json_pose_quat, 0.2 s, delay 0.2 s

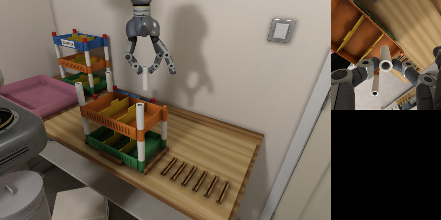R 529 -123 1174, 3 -3 -100, 64 -77 4, 19, tips 0 -23 176, 30 97 176, 0 19 177, -30 95 176. Camera -60 -571 1422, 74 45 -50, 53 -85 3
{"arm": {"position": [0.529, -0.123, 1.174], "rotation": [0.019, 0.940, 0.342, 0.011], "gripper": 0.019, "thumb": [0.000, -0.023, 0.176], "index": [0.030, 0.097, 0.176], "middle": [0.000, 0.019, 0.177], "ring": [-0.030, 0.095, 0.176]}}

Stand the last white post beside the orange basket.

{"arm": {"position": [0.543, -0.191, 1.170], "rotation": [0.023, 0.940, 0.341, 0.011], "gripper": 0.004, "thumb": [0.000, -0.015, 0.173], "middle": [0.000, 0.006, 0.172]}}
